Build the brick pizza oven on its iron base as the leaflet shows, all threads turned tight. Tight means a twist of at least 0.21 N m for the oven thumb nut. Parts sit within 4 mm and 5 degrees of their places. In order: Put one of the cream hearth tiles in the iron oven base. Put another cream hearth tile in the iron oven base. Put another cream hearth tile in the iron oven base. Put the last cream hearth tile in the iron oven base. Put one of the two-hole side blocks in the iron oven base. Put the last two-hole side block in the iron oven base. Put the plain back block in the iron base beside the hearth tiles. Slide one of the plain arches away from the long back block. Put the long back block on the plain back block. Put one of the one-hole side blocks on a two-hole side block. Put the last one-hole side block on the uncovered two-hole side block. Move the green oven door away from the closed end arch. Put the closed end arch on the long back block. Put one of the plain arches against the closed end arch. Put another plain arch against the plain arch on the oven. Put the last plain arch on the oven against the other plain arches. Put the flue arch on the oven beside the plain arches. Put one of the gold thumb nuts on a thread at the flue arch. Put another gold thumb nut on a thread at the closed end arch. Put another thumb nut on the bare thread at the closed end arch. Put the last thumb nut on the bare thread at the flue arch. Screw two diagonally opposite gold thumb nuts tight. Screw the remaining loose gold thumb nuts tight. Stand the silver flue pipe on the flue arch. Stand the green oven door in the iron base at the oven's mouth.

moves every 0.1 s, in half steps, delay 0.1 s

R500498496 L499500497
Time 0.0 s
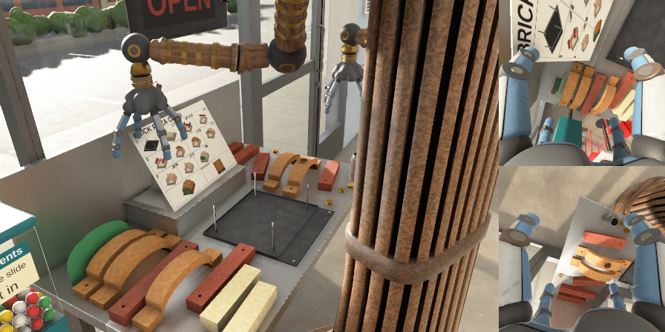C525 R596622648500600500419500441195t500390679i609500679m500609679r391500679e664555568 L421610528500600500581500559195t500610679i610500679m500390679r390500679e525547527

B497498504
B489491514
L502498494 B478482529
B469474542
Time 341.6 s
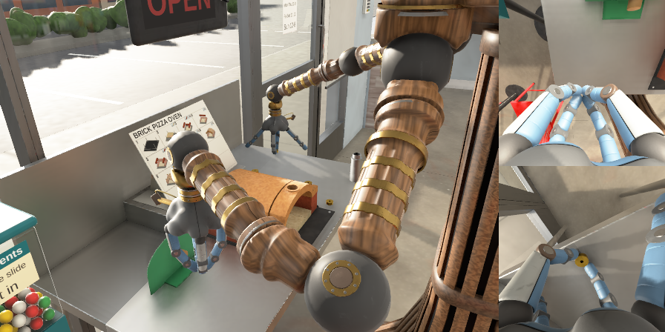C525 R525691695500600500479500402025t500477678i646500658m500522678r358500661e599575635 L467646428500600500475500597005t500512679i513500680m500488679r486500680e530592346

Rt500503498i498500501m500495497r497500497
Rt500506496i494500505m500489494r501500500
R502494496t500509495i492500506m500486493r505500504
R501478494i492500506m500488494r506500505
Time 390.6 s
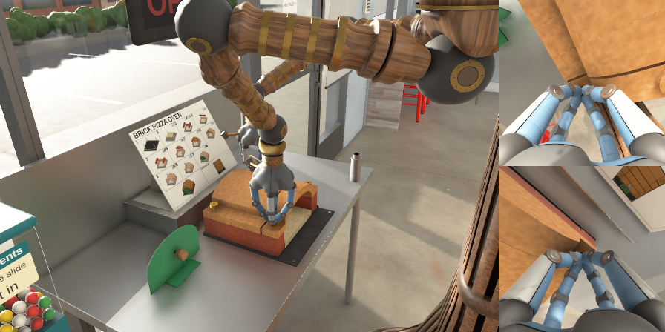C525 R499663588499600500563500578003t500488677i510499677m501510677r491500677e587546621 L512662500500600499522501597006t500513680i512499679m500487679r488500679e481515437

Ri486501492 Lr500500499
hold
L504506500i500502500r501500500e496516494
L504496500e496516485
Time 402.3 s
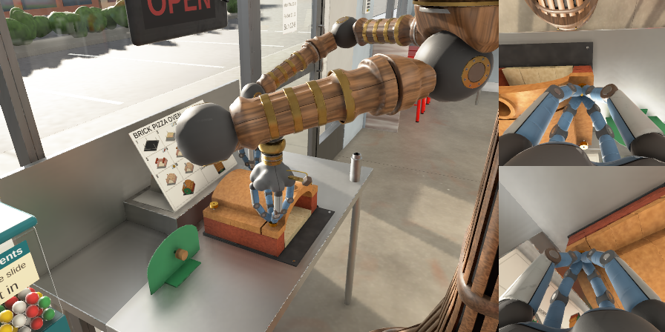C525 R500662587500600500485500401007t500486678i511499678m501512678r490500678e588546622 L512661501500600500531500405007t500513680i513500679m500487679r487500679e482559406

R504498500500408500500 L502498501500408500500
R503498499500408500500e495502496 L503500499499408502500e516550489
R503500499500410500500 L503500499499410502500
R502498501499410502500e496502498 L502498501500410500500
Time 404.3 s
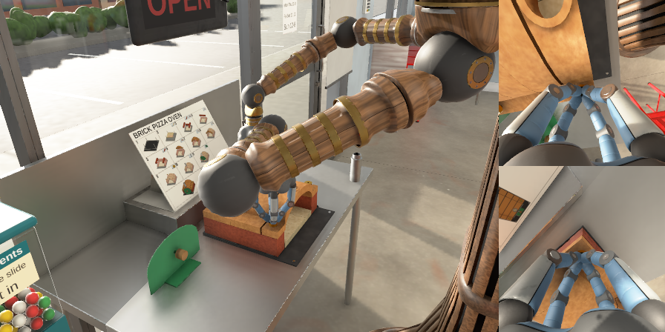C525 R499663587500600500585501448003t500488677i510499677m501510677r491499677e587546621 L512663500500600500600500492006t500513680i513500679m500487679r488501679e489578400

R504516502498594499500e495516496 L503512499501594498500
R504518502501594498500e494516493 L503514499499596497500
R506520502501594498500e496518494 L503516499498596499500i499501500
R506520502500594500500e497518497 L503518499498594499500i499501500m500501501r500498501
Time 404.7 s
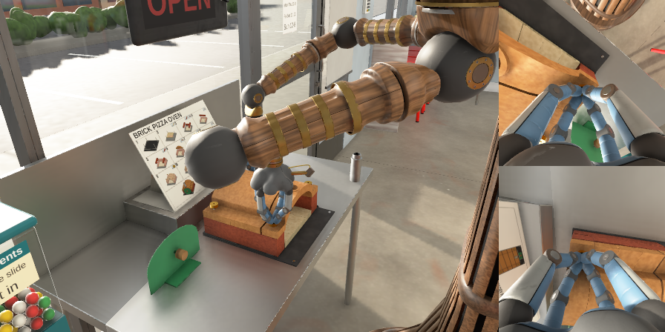C525 R499663587500600500523500403003t500488677i510499677m501511677r491500677e587547621 L512663501500600500564500423006t500513680i513500678m500487678r488501678e483563405

R506522502500594500500e499520497 L501518498498594499500
R506524501499594497500e495520496 L501520498498594499500
R506526501499594497500e498522495 L501522498498594499500i498500501r500497501
R508528501498594499500m499484491e499522497 L501524498498594499500m500500501r500496501
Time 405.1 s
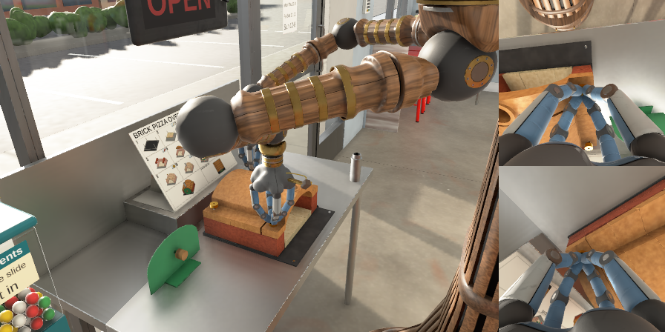C525 R499663587499600500462500407003t500488677i510499677m501511677r491500677e587547621 L512663501500600500507501400006t500514680i513501679m500489679r488502679e480555409

R508528501498594499500t500509495i486501491r514500491e499520497 L501526498498594499500
R508528501499592497500e499520497 L499526497500596500500i499499500r500495501
R507528499499592497500e500524496 L498526499500596500500m501499501
R507528499499594497500m499483490e502524496 L498526499499594502500m501499500
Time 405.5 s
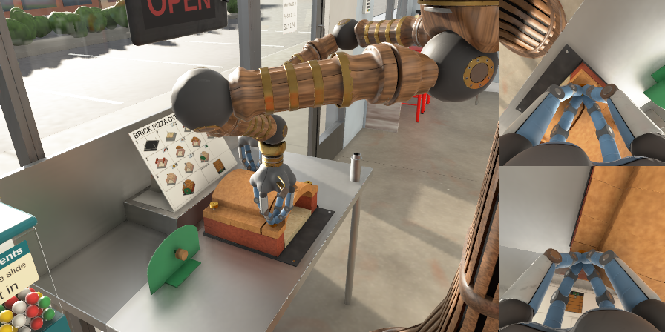C525 R499663587499600500408499461003t500488677i509499677m501511677r492500677e587549621 L512662500500600501433501426006t500514680i512501679m500489679r488502679e478542416

R509528499498594499500r515500491e499522497 L498526499499594502500i499498500r500495500
R509528499498594499500t500510495e501522498 L498526499499594502500m500499500r499494500
R507528499499594497500i485501491e499520497 L500526500500594500500
R507528499499594497500e497520497 L500526500500594500500
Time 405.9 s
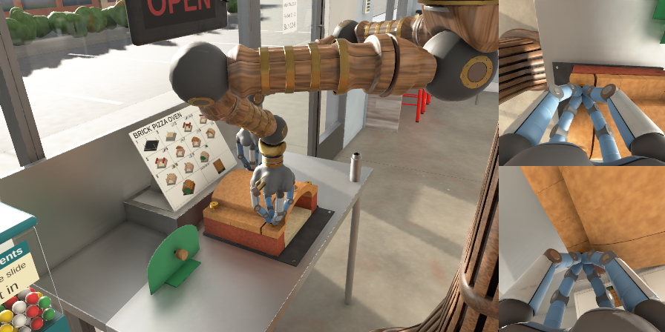C525 R499663588499600500405499531003t500488677i509499677m501511677r492500677e588550621 L512663500500600500401500487006t500513680i512500679m500488679r488501679e478532423

R508528497499594497500i486501491e502524496 L499526502500594500500
R507528499498594499500t500509495r514500491e502524496 L499526502500594500500
R508528497500594500500t500508495i487501492m499484491e501520498 L501526503502594501500
R508528497500592500500r513500492e499522497 L502526501502596501500r499495501
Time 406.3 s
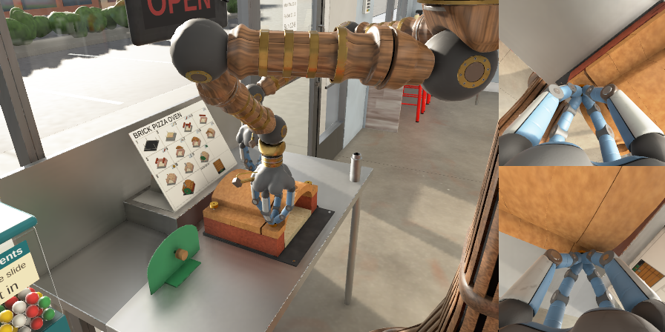C525 R499663588500600500440500580003t500488677i510499677m501511677r492500677e588551621 L512663500500600499412500547006t500513680i512500679m500487679r488500678e478526428

R505528498498592499500e500526496 L502526501501596498500
R505528498498594499500t500509495i485501491m498483490r514500491e500524496 L502526501501594498500
R506528496498592499500t500511494i484501489m498481489r516500489e505536498 L502526501501590498500m501501501
R506528496498572499500i483501489e512554498 L502526501501558498500
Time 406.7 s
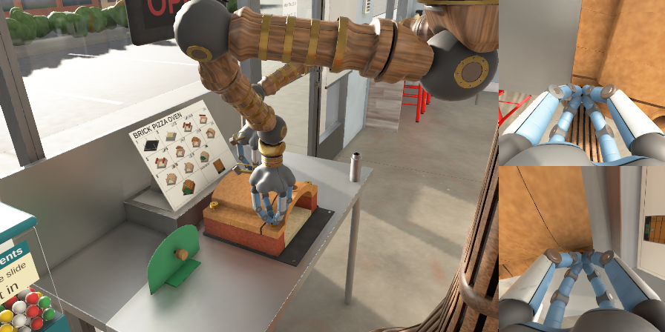C525 R499663588499600500506500600003t500488677i510499677m502511677r492500677e589552622 L512663500500600499464500593007t500513680i512499679m500487679r488500679e480518435

R505528498498548499500r517500489e514558497 L502526501503522499500i499500500
R503528497500536500500m498480488e513558495 Lr499495501
R498500499500490500500t500512493i482501489e494494498 L500500500500498500500i499501500
Re487472499
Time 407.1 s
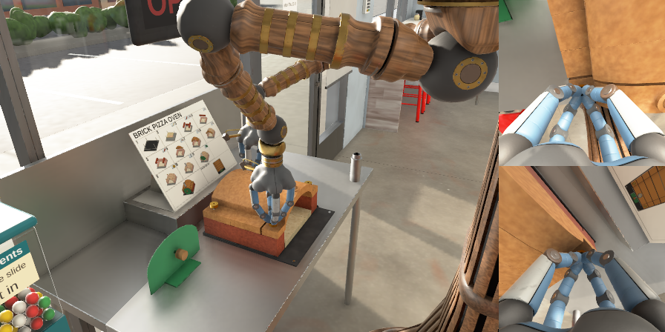C525 R499663588499600500545500589003t500488677i510499677m502510677r492500676e592560622 L512663500500600500489500599006t500513680i512500679m500487679r488500679e481516438

R501502498 L500504500i499500500m500501499r501500500
R506502496500502500500 Lr501502499
Li500500499r501503499
R504500495t500511494i484501490m499482489r516500490 Lr501503499
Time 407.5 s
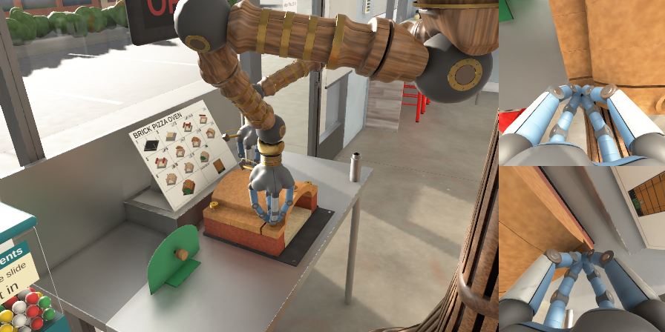C525 R499663588500600500536500593003t500488677i509499677m501510677r492500677e591556622 L511662501500600499488501599007t500513680i513500680m501487679r487498679e481515438

R507496494 L503502499r501503499
R506492496500490500500t500510494i485501490m499483489r515500490
R503492497500454500500t500510494i486501491m499483490r514500491 Li499500500r501501500
R502496496500422500500t500509495m499484491e493496495
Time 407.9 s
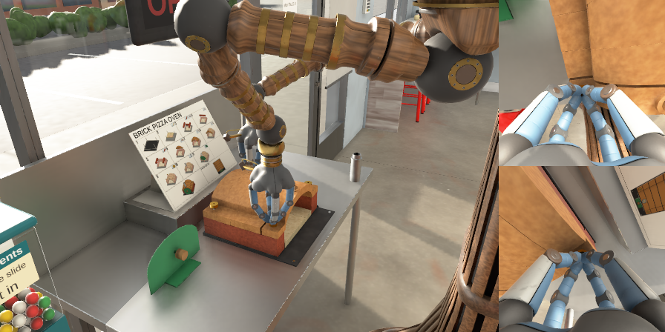C525 R500662588500600500528500596003t500488678i509499677m501511678r492500677e592555623 L511663500500600499488501599006t500513680i513500679m501487679r487500679e481515437

R503500499500434500500i487501492m499485491r513500492
Rm499485491
R503502499500496500500t500508495i488501492r512500492
R501500498i488501493m499486492r512500493
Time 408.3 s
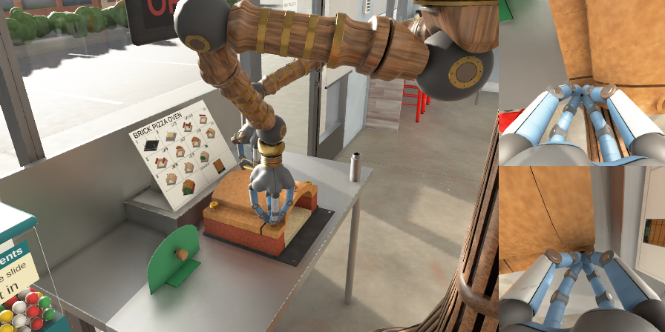C525 R500662588500600500491500600004t500487678i510499677m501511678r491500677e591555623 L511663500500600499488501599006t500513680i513500679m501487679r488500679e481515438

R503498499500500500500 L503498499m499501500
R503498499i489501493
Rm500487492r511500493
Ri489500493
Rt500507496r511499493 L501500498
R501500498500494500500t500502499i497500498m499495497r503499498
R501500498500484500500t500500499i500500499m499499498r500499499
R501500498500476500500t500500499i500500499r500499499 L503500499
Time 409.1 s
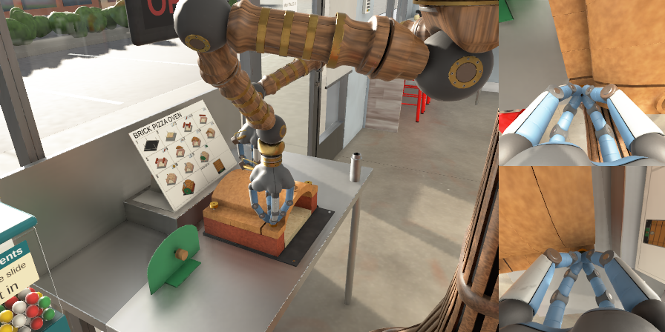C525 R500662588500600500490500599005t500487678i510498677m501511678r491499677e591555623 L511662500500600499488501599006t500513680i513500679m500487680r487500679e481515437

R503498499500472500500m499498499
R503498499499472502500m499497499
R501500498499472502500e493496497
R501500498502460501500
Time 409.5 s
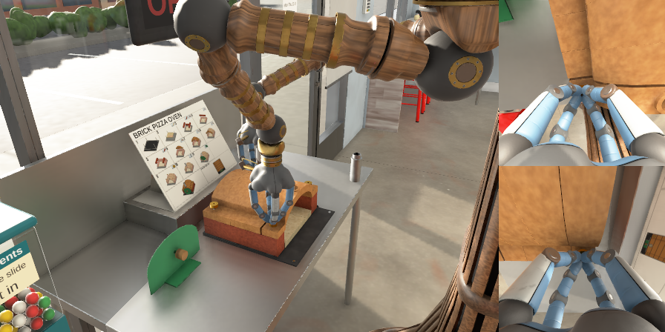C525 R500662587500600499467500595007t500485678i512498677m501512678r489499677e591554623 L511662500500600499488501599006t500513680i513500679m500487680r487500679e481515437

R503498499502434501500
R503498499500416500500e492500494
R503500499500410500500t500502499
R501500498500408500500r502500499e490496493
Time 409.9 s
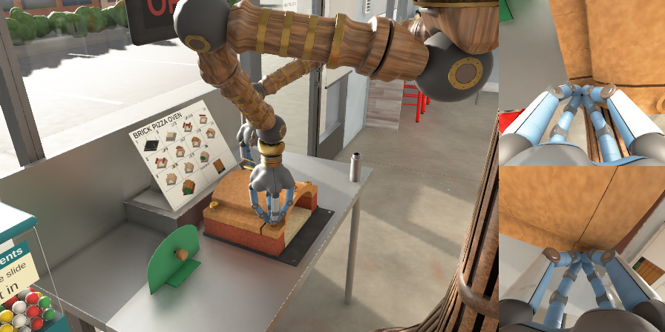C525 R500662587500600500430500571007t500485678i512498677m501512678r489499677e591553623 L511662500500600499488501599006t500513680i513500679m500487680r487500679e481515437

R503500499500408500500i498501499
R500496500502408501500e489492495
R503498499502408501500m499496498
R503498499500408500500e493500495
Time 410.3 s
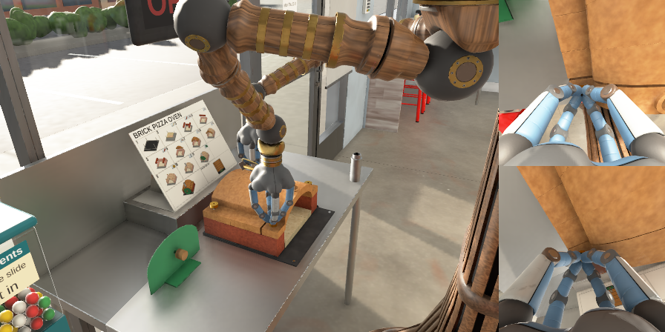C525 R499662587499600500400499499007t500485678i511499677m501512678r489499677e590551623 L511662500500600499488501599006t500513680i513500679m500487679r487500679e481515437

R503498499500410500500
R503500499500410500500e490500493
R503500499502408501500
R500498500502408501500i497501499e490498493
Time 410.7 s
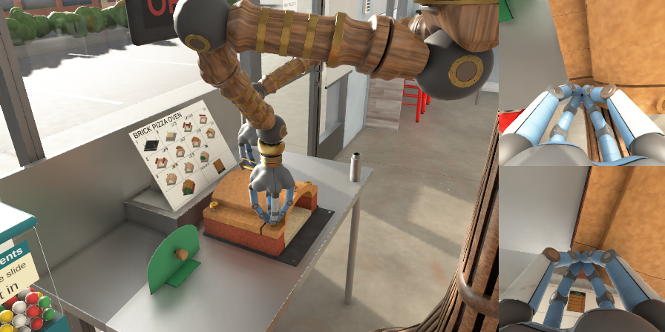C525 R500662587500600499419499442007t500485678i511499677m500512678r489499677e590550623 L511662500500600499488501599006t500513680i513500679m500487679r487500679e481515438

R501498498500408500500r502501499
R501498498500408500500e492500494
R503498499502408501500
R503498499502408501500r503500499e491496496
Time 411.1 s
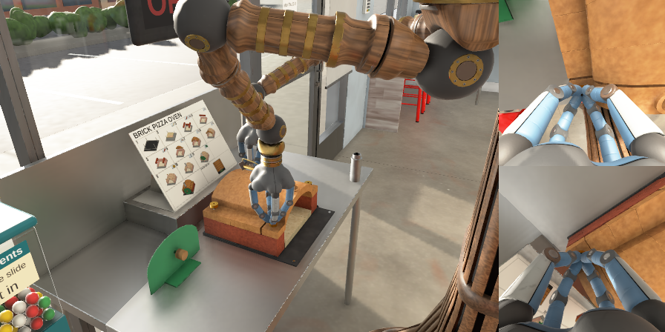C525 R500662587500600500485500401007t500485678i511499677m500512678r489499677e589549622 L511662500500600499488501599006t500513680i513500679m500487679r487500679e481515438

R503498499500410500500t500503499
R501498498500410500500e493500495
R501498498500408500500
R503500499502408501500m499496499e493502495
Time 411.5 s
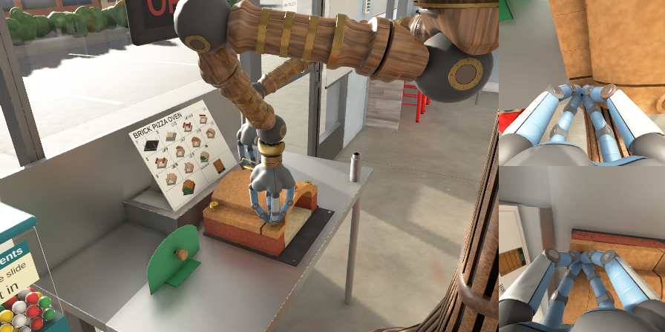C525 R500662587500600500545500411007t500486678i511499677m500512678r490499678e589548622 L511662500500600499488501599006t500513680i513500679m500487679r488500679e481515437

R503500499502408501500
R501496498500408500500t500502499m499496498e493502495
R501498498500408500500
R503500499500420500500e493504495
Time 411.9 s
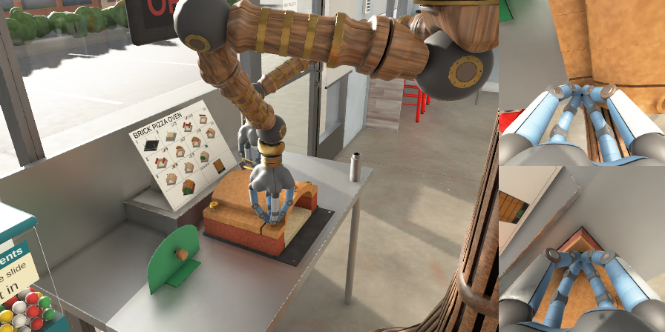C525 R500662587500600500595500470006t500486678i511499677m500512678r489499678e588547622 L511662500500600499488501599006t500513680i513500679m500487679r488500679e481515438

R503506499500456500500r503501499
R501510498
hold
Rt500506497i492501496m499491495r508500495
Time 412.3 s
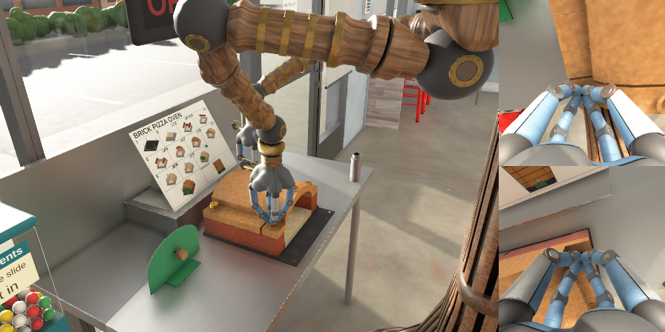C525 R500663587500600500600500499006t500486678i511499677m500512678r490499678e588547622 L511662500500600499488501599006t500513680i513500679m500487679r488500679e481515438

Rt500512493i483501490m499482489r517501489
Rt500516491i479501486m500476485r522501485
R501504498499512502500t500514492i480501487m500477486r521501486
R501506498499548502500m500478486r520501487e495510496
